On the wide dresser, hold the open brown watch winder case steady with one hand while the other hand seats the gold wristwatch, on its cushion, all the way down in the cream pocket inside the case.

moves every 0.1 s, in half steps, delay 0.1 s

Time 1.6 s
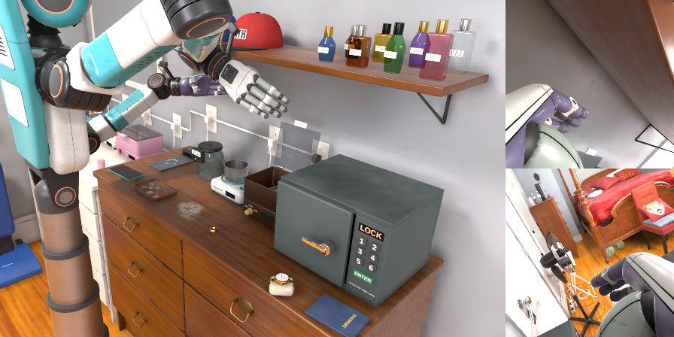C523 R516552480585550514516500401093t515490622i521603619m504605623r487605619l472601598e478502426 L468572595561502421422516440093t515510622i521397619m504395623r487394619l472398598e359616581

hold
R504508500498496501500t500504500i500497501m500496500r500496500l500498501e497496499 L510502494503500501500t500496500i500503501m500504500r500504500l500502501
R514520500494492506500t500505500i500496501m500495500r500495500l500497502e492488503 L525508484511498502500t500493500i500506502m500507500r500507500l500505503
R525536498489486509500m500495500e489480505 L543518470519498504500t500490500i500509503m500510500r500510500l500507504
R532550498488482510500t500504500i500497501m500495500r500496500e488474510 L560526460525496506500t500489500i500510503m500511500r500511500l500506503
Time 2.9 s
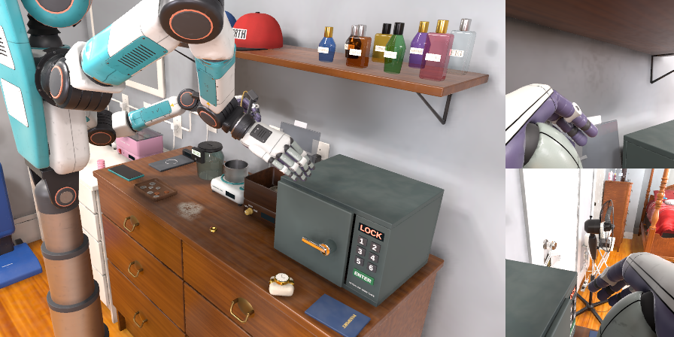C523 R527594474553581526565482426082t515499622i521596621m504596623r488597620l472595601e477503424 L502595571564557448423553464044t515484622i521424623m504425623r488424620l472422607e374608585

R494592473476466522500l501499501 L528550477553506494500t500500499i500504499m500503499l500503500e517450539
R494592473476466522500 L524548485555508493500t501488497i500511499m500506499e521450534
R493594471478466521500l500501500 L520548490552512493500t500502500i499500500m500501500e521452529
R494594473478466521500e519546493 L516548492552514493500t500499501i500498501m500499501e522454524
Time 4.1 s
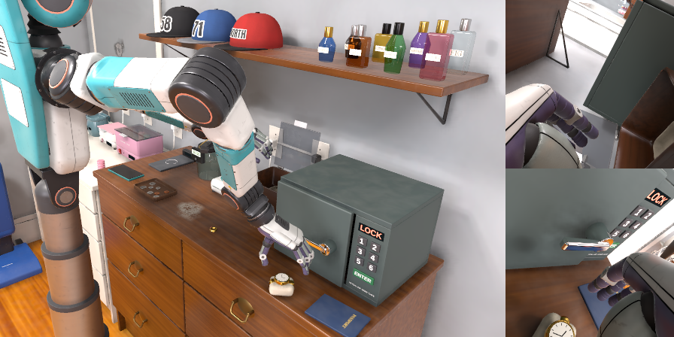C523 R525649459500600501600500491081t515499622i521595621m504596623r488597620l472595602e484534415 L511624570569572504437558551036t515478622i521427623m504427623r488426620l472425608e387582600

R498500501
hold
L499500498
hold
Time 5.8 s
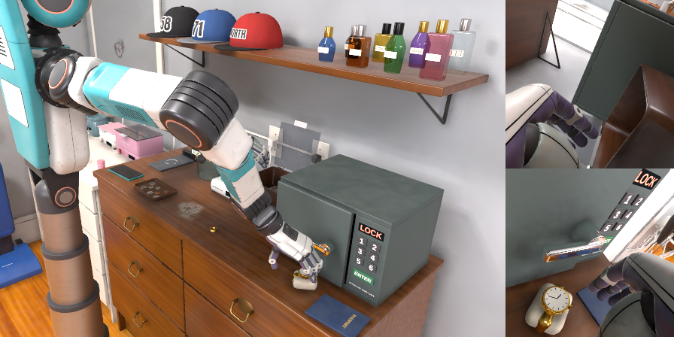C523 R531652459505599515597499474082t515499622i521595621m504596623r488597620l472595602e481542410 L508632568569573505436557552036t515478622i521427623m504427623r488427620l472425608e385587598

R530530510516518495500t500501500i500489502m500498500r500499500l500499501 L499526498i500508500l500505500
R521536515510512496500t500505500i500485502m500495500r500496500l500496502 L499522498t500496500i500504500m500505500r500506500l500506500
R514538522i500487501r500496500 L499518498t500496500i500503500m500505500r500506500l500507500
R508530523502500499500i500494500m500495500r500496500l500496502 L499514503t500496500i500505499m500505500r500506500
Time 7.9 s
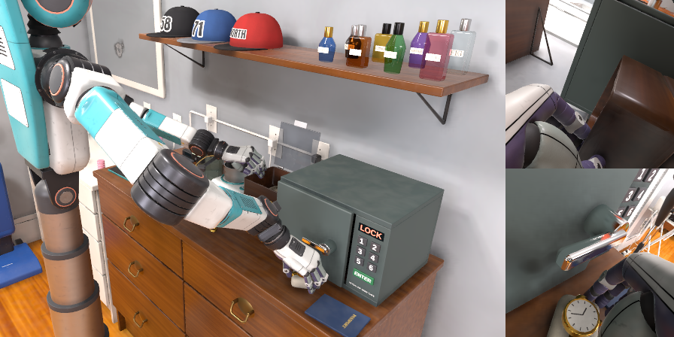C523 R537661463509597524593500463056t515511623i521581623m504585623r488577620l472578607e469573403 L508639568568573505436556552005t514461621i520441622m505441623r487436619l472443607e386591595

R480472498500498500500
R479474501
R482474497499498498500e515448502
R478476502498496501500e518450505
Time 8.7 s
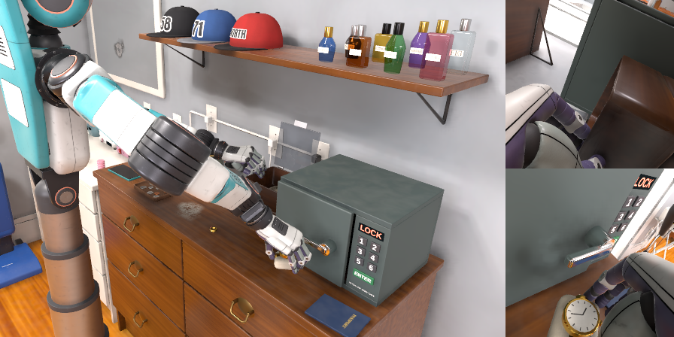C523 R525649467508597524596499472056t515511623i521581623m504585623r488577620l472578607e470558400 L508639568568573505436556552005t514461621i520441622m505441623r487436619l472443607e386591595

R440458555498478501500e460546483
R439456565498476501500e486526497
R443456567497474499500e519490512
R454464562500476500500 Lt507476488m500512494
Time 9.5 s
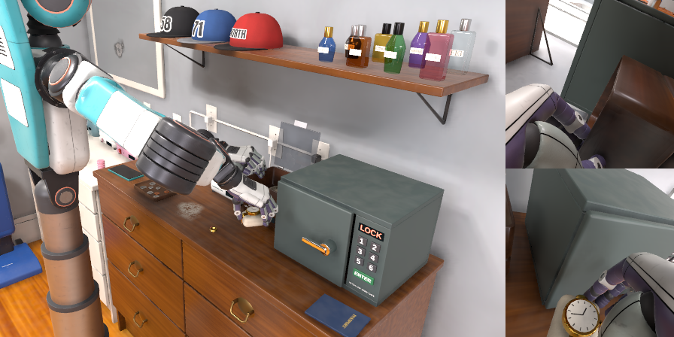C523 R504633492501598522600499504056t515511623i521581623m504585623r488577620l472578607e473559402 L508639568568573505436556552005t515461621i520441622m504441623r487436619l472443607e386591594

R486482545500486500500e493562512
R485482547500486500500
R489480561500482500500
R495476581500476500500
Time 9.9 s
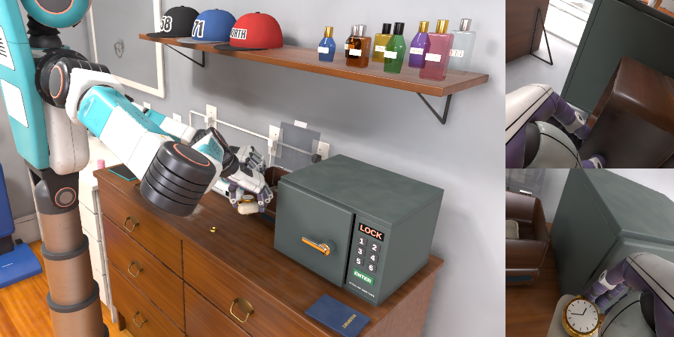C523 R501629502498598521599499514056t515511623i521581623m504585623r488577620l472578607e472570405 L508639568568573505436556552005t514461621i520441622m504441623r487436619l472443607e386591595

R502474593498472501500
R515476597497472499500
R528480596499474498500
R537486592499474498500
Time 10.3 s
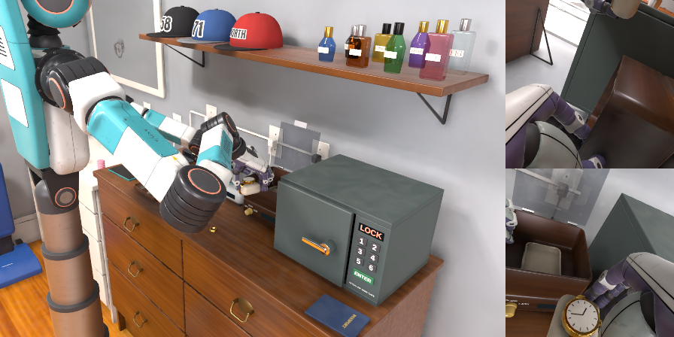C523 R503625522494598518594500535056t515511623i521581623m504585623r488577620l472578607e476587420 L508640568568573505436556552005t514461621i520441622m504441623r487436619l472443607e386591595

R547490589500476500500
R554492584500478500500e519520583
R557496578501478497500e517514579
R557498571502480499500e517504572
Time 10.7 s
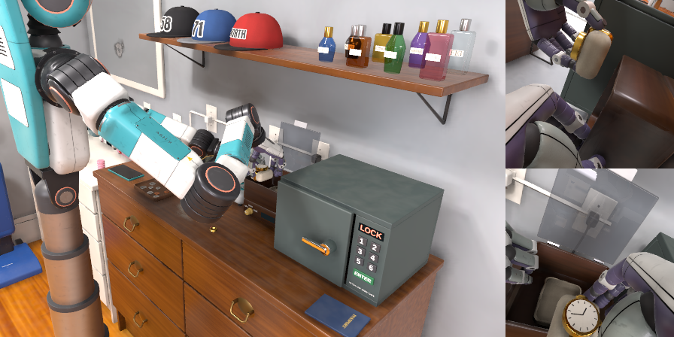C523 R513623542490598515585500552056t515511623i521581623m504585623r488577620l472578607e482593440 L508639568568573505436556552005t514461621i520441622m504441623r487436619l472443607e386591595

R550498556500486500500
R540498541501490497500t500529492m501488498
R526500526502494499500
R511500510502498499500
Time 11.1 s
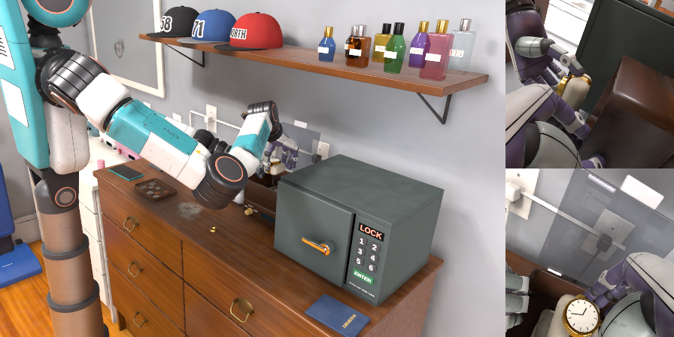C523 R523623554489599513579500561056t515512623i521581623m504585623r488577620l472578607e485593454 L508640568568573505436556552005t514461621i520441622m504441623r487436619l472443607e386591595

Lt507477489m500513494
hold
hold
hold
R502518499
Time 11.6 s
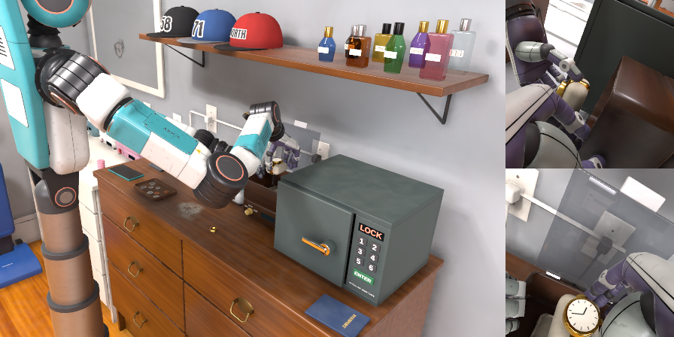C523 R524623554490599514579500562056t514512623i521581623m504586623r488577620l472578607e485593455 L508640568568573505436556552005t514461621i520441622m503441623r487436619l472443607e386591595

R502538499498502501500
R499552498t502528493i499481498m501486498
R500558500
R500556500
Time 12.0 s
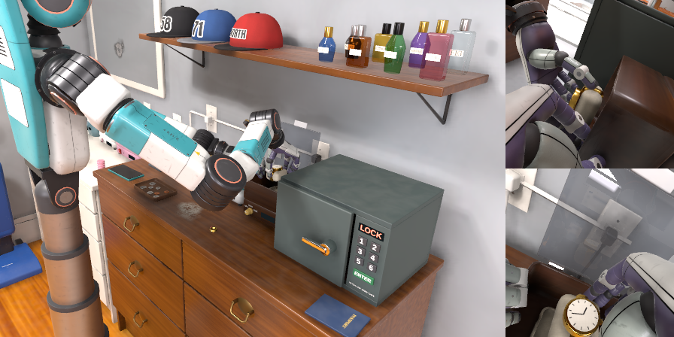C523 R524631554489599513579501561056t514512623i521581623m504586623r488577620l472578607e484595455 L508640568568573505436556552005t514461621i520441622m503441623r487436619l472443607e386591595

R500546500e484520501
R499536498
R497526499
R498518501
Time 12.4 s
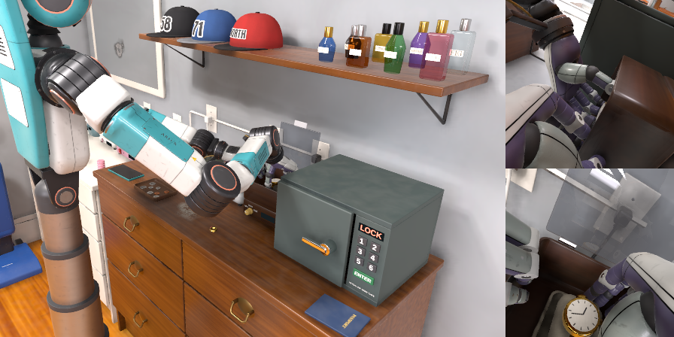C523 R524642554489599513579500561056t514512623i521581623m505585623r488577620l472578607e481599455 L508640568568573505436556552005t514461621i520441622m503441623r487436619l472443607e386591595

R500510500
R500504500
hold
hold
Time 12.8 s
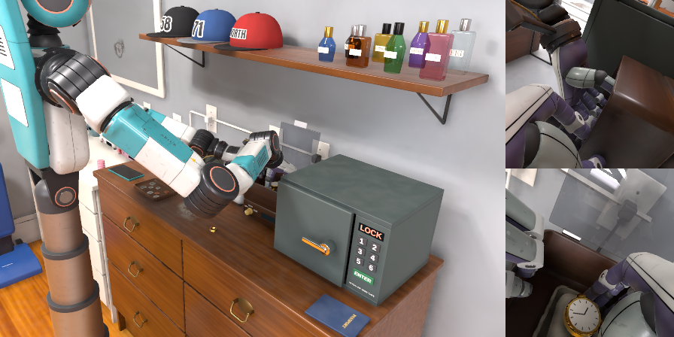C523 R524644554489599513579500561056t515512623i521581623m505585623r488577620l472578607e480600455 L508640568568573505436556552005t514461621i520441622m503441623r487436619l472443607e386591594

Rt502521496i499486499m500490499
R500498500502500499500t501507499i500495500m500497500
Rt500499500i500501500m500501500
R499496498r500501500l500501500
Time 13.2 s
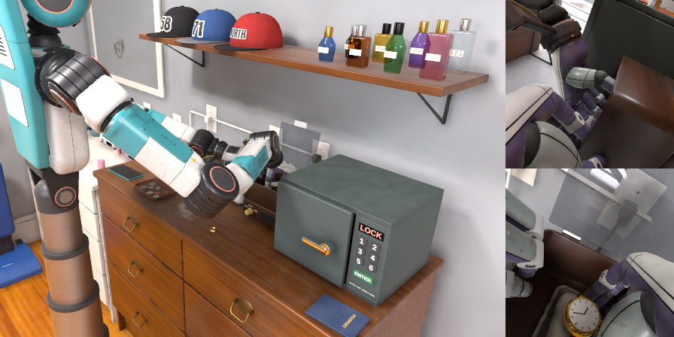C523 R524644554489598514579500561057t516512623i521582623m505586623r488577620l472578607e480600455 L508640568568573505436556552005t514461621i520441622m503441623r487436619l472443607e386591594

R500494500t499499500m500501500r500502500l500502500 Lt508477489i500512496m502514493r500504499
R500488500i500501500m500501500 Lt507483493i500509498m502511495r500503499
R498470501t500497500i500502500m500503500r500504500l500504499 L499500503t502494498i500503499m500504498r500501500
R498450501t500492499i500506500m500506500r500509500l500508498 Lt499500500i500499500m499500500r501500500
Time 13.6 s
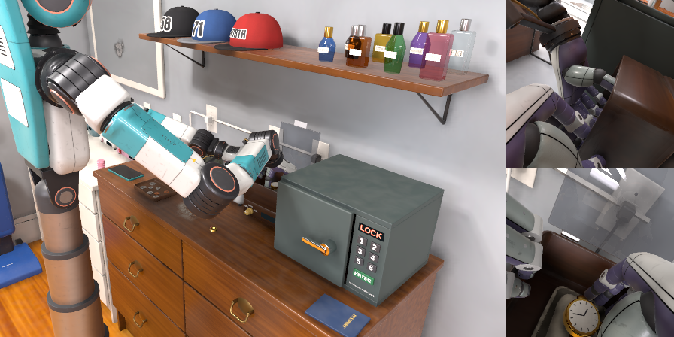C523 R524643554489598514579500561060t515510623i521584623m505587623r488578620l472579607e480599455 L508640568568573505436556552005t515461621i520441622m504441623r487436619l472443607e386591595

R500434500t500492499i500508499m500508500r500514500l501509498 Lt500501500m499499500r500499500l500499500
R499426498t500495499i500506499m499505500l500508497 Li500499500r500499500l500498500
R489436486508500495500t500499500m499502500l500507498e504490473 L499498503t501501500m500499500r500499500
R475454476517500487500m499499500 L498492501t500503500i499498500m499498499r500497500l500496500
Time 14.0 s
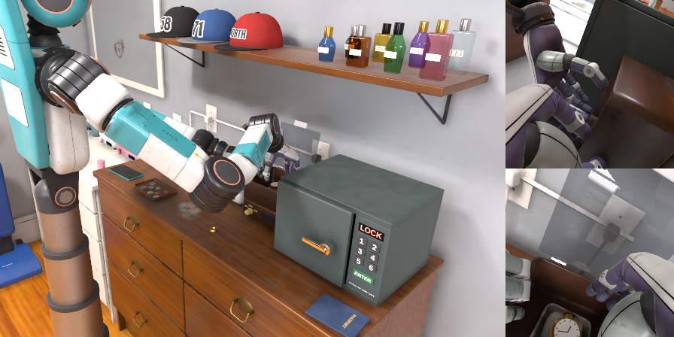C523 R524630554490598514579499561076t515502622i521591622m505595623r488591620l473588605e484595454 L508640568568573505436557552010t514463621i521438623m503439624r487434619l472442608e386591594

R467472467523498483500m500498500 L498472501t500508500i499491500m500492499r500494500l500491500
R461478461524496482500m500497500 L493452500t501511500i500490499m501491498r500489500l500488500
R461482461526496481500m500498500 L470442505t501510501i501491500m501491499r500492500l500489500
R461482465526498481500 L445442511i501497500m501496500r500496500l501494500
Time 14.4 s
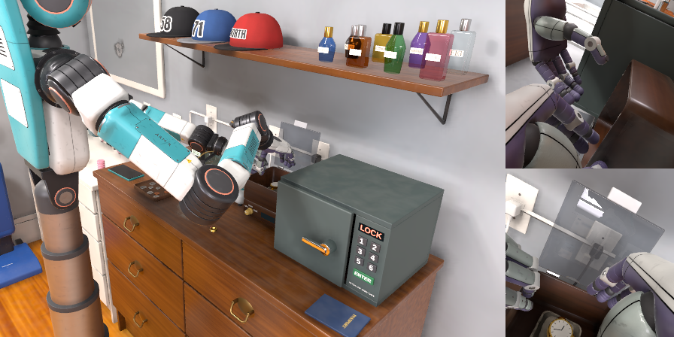C523 R518622547502596530577480560075t515502622i521592622m504593623r488593620l472592603e480595438 L507634568569573504436557552023t514470621i520431623m503432623r487428619l472434608e384589597

R458478467526496481500e453512433 L426454514i501500500r500501500
R456476469526496481500e417556451 L420470513l500498500
R464482466524498482500e386590473 L433480510m500501500r500503500
R472488463521498484500e381584484 L451486505
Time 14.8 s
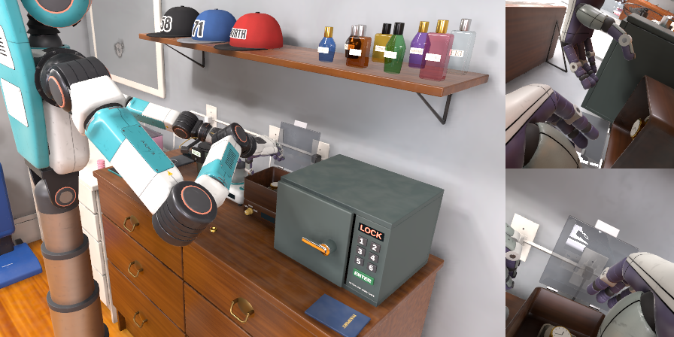C523 R509616541514586549571457556074t515502622i521592622m504592623r488593620l472592603e468600424 L492624571569573505436557552033t515476622i521429623m504428623r487425619l473428608e369587605

R479492471516500488500e406554491 L475492502r500503500
R485494481511500491500e437532495
R494498490507500496500
hold
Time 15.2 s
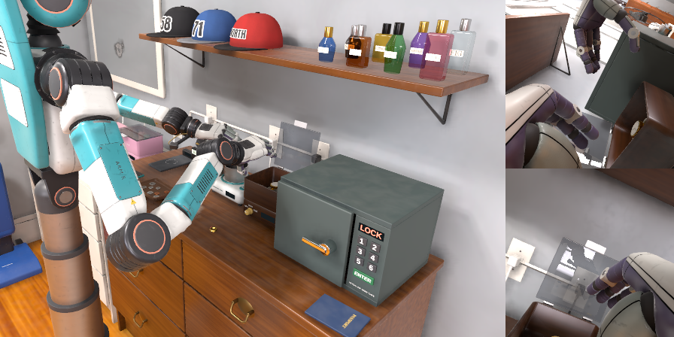C523 R504613535522578559565443550074t515502622i521592622m504592623r488593620l472592603e448613421 L486622572569573505436557552032t515476622i521429623m504429623r487428619l473427608e362586608

hold
hold
hold
hold
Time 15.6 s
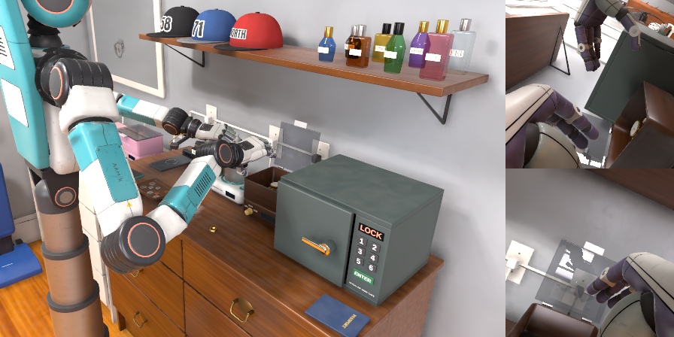C523 R504614535522577560565443549074t515502622i521592622m504592623r488593620l472592603e446613421 L486622572569573504436557552032t515476622i521429623m504429623r487429619l473427608e362586608

hold
hold
hold
hold
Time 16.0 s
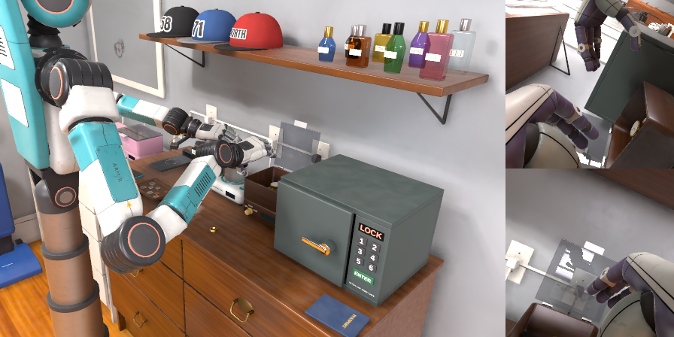C523 R504614535522577560565443549074t515502622i521592622m504592623r488593620l472592603e446613421 L486622572569573504436557552032t515476622i521429623m504429623r487429619l473427608e362586608

done
